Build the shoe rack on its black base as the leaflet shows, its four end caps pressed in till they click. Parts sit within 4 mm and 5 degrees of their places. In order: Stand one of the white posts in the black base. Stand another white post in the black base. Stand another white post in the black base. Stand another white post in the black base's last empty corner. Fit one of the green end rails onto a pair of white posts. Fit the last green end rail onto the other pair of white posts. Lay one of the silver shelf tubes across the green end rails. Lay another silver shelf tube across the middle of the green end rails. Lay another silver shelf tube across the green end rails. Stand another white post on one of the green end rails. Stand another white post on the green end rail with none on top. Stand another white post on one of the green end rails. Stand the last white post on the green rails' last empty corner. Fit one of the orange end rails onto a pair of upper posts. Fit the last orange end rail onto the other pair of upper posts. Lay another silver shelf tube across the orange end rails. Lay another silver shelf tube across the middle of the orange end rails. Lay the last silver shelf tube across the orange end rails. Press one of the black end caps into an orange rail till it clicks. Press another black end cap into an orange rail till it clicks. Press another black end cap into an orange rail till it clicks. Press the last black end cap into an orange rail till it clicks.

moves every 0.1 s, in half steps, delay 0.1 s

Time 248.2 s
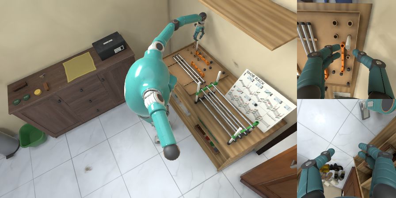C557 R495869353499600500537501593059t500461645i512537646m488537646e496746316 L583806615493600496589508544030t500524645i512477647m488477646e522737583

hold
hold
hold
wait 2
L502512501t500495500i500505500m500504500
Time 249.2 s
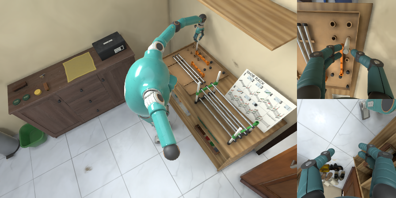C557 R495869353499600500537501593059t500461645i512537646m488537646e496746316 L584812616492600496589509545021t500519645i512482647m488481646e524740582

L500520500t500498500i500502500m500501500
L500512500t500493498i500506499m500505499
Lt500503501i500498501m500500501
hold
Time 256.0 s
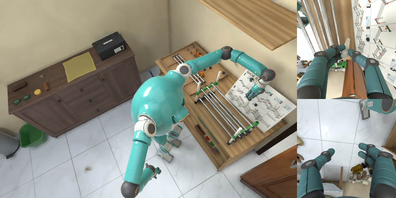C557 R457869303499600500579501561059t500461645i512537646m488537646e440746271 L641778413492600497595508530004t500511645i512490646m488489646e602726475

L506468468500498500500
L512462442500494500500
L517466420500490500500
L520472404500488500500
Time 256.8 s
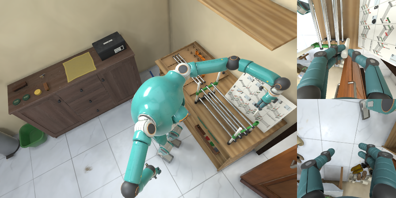C557 R457869303499600500579501561059t500461645i512537646m488537646e440746271 L647768386491600497591509541004t500511645i512490646m488489646e606724446

L508502460t500490495
L504504483498498499500
hold
L502500501
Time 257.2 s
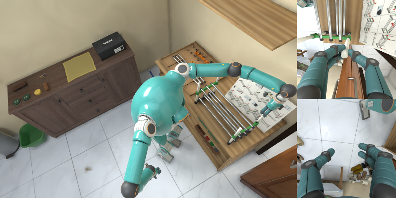C557 R457869303499600500579501561059t500461645i512537646m488537646e440746271 L649768377492600497589508544005t500511645i512490646m488489646e605723434

hold
hold
hold
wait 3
L500502500
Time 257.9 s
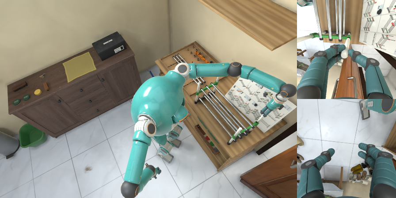C557 R457869303499600500579501561059t500461645i512537646m488537646e440746271 L649768377492600496589508544005t500511645i512490646m488489646e605723435

L500508500
L500512500
L500512500
L499510502
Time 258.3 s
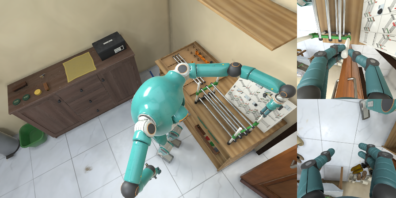C557 R457869303499600500579501561059t500461645i512537646m488537646e440746271 L649770377492600496589508545005t500511645i512490646m488489646e605724435

L499510502
L500510500
L500512500
L500514500
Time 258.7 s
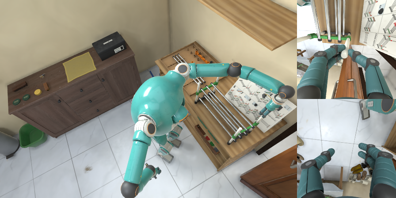C557 R457869303499600500579501561059t500461645i512537646m488537646e440746271 L649772377492600496589508545005t500511645i512490646m488489646e605725436

L500512500
L500510500
L500510500
L500510500
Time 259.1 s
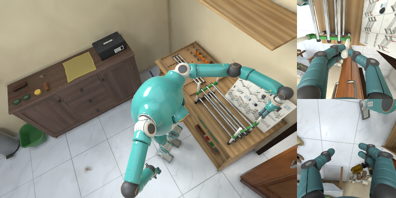C557 R457869303499600500579501561059t500461645i512537646m488537646e440746271 L649775377492600496589508545005t500511645i512490646m488489646e606726436

L500506500
hold
L500502500
hold
Lt500493497i500506497m500506498
Lt500498499i500502499m500502499
Lt500501500i500499500m500499500
Lt500502500i500498500m500497500
Lt500503500i500496500m500496500
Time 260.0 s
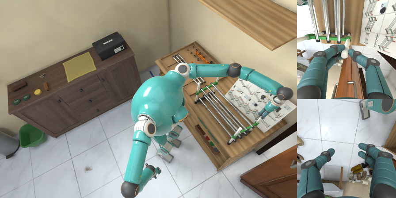C557 R457869303499600500579501561059t500461645i512537646m488537646e440746271 L649776377492600496589508545007t500512645i512489646m488488646e606727436

Lt500505500i500495500m500495500
Lt500507500i500492500m500493500
Lt500505500i500495500m500496500
hold
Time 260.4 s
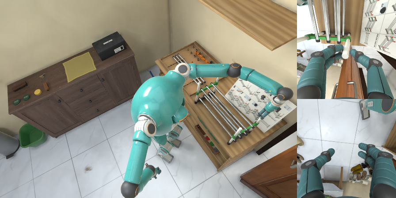C557 R457869303499600500579501561059t500461645i512537646m488537646e440746271 L649776377492600496589508545019t500518645i512483646m488482646e606727436

hold
L500496500t500504500i500496500m500496500
L500476500
L500456500
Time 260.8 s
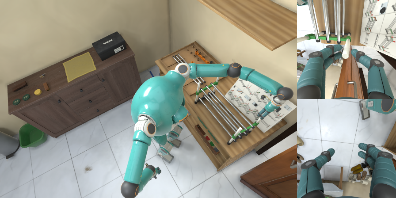C557 R457869303499600500579501561059t500461645i512537646m488537646e440746271 L649775377492600496589508545025t500521645i512480646m488480646e606727436

L498454506t500502500
L495464519
L490480546
L485494571
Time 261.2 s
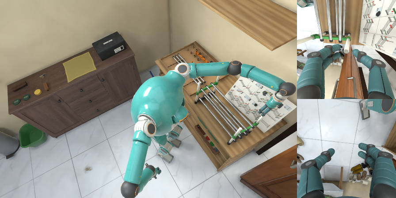C557 R457869303499600500579501561059t500461645i512537646m488537646e440746271 L648766380493600496589508544030t500524645i512478646m488477646e605723437

L480510593
L475520602
L474528606
L474530606
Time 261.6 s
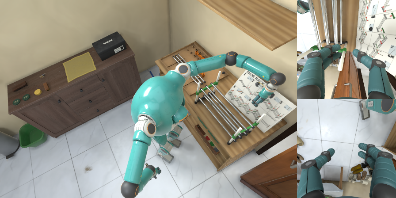C557 R457869303499600500579501561059t500461645i512537646m488537646e440746271 L643769400493600496589508544030t500524645i512477646m488477646e606724459

L476534605
L477538603502500501500
L475540602
L474538600
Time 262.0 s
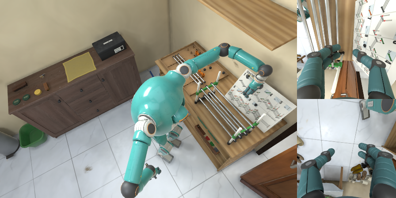C557 R457869303499600500579501561059t500461645i512537646m488537646e440746271 L638776422493600497589508545030t500524645i512477646m488477646e599724482

L473536602500500500500
L473534602
L473534605
L471534604
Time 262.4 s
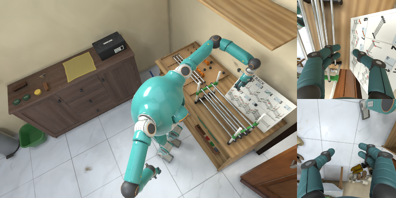C557 R457869303499600500579501561059t500461645i512537646m488537646e440746271 L632784444493600496589508545030t500524645i512477646m488477646e587720499

L471534604
L473534602
L473532602501498498500
L471532604
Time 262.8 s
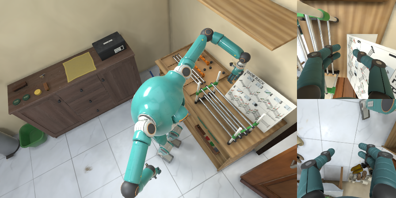C557 R457869303499600500579501561059t500461645i512537646m488537646e440746271 L626791466493600496589508545030t500524645i512477646m488477646e574712510

L471534604
L473534605e459476515
L473534605
L473534602
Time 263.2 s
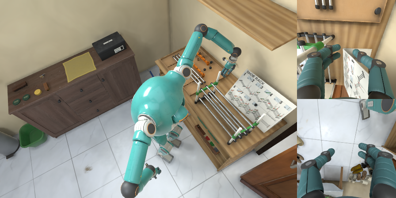C557 R457869303499600500579501561059t500461645i512537646m488537646e440746271 L620798488494600497589507546030t500524645i512477646m488477646e563704514

L471536604
L471534604
L471534604
L470534602
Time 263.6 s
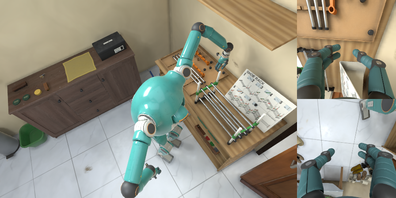C557 R457869303499600500579501561059t500461645i512537646m488537646e440746271 L614806511494600497589507546030t500524645i512477646m488477646e558702515

L471536601
L473536602501500498500
L473536602
L473536602
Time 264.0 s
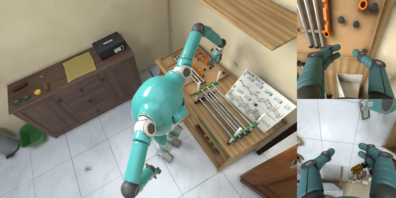C557 R457869303499600500579501561059t500461645i512537646m488537646e440746271 L607814533494600497589506546030t500524645i512477646m488477646e559703516

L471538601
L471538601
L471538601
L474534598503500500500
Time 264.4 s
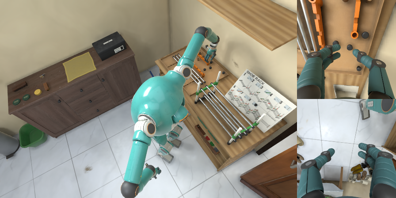C557 R457869303499600500579501561059t500461645i512537646m488537646e440746271 L601822554494600497589506546030t500524645i512477646m488477646e565711516

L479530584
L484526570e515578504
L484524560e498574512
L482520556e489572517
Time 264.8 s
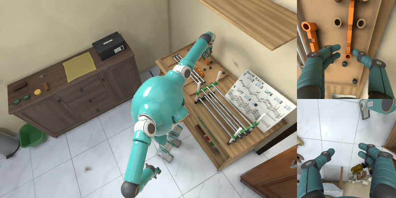C557 R457869303499600500579501561059t500461645i512537646m488537646e440746271 L597828571494600498589506546030t500524645i512477646m488477646e573727515

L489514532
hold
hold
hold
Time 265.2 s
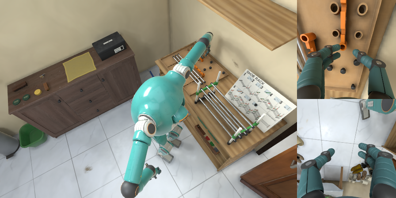C557 R457869303499600500579501561059t500461645i512537646m488537646e440746271 L594830577494600498589506546030t500524645i512477646m488477646e571737517

hold
hold
hold
L505492497
L512484489500502500500
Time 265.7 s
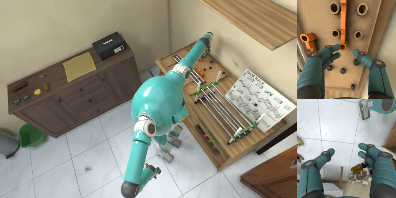C557 R457869303499600500579501561059t500461645i512537646m488537646e440746271 L594830577494600498588506546030t500524645i512477646m488477646e571737517

L521482484499504502500
L528484479497506503500
L525490482
L516492487500504500500
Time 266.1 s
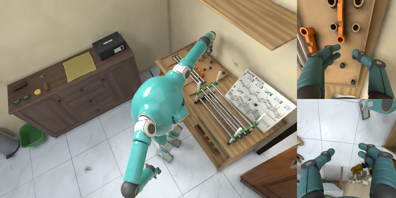C557 R457869303499600500579501561059t500461645i512537646m488537646e440746271 L599826573493600497590507543030t500524645i512477646m488477646e572734516

L506496492
hold
L500502500
hold
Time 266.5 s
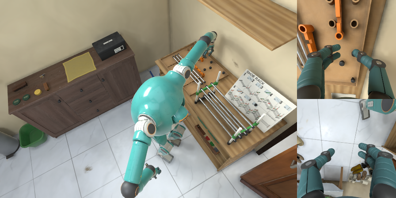C557 R457869303499600500579501561059t500461645i512537646m488537646e440746271 L601826572493600498590507542030t500524645i512477646m488477646e573732515

B500501501
B498504509
B494509525
B490515542
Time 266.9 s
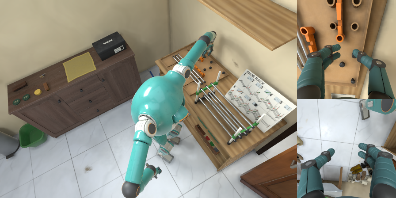C557 R459869303499600500578501563059t500461645i512537646m488537646e441746271 L598826575493600498590507544030t500524645i512477646m488477646e572732517

L499502504499500502500 B487520556
B485523564
B485524567
B485523563
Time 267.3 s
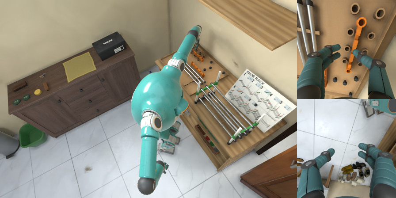C557 R476869311499600500566501575059t500461645i512537646m488537646e461746275 L567826602493600496581508558030t500524645i512477646m488477646e554733538

B487521555
B490516543
B494509527
hold
